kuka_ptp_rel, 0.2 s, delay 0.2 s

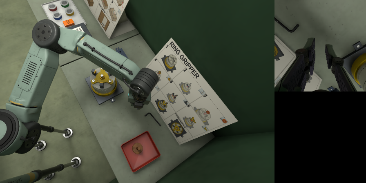R joints -51 110 80 107 -113 -94 62, 677 -50 103, -1 0 -100, -86 51 1, 19. Torso joints 615. Base. Camera 537 -190 760, 24 27 -93, 90 -42 11

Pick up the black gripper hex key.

PTP_REL {A1 7.02, A2 -0.26, A3 4.18, A4 -6.38, A5 1.02, A6 1.86, A7 -15.08}
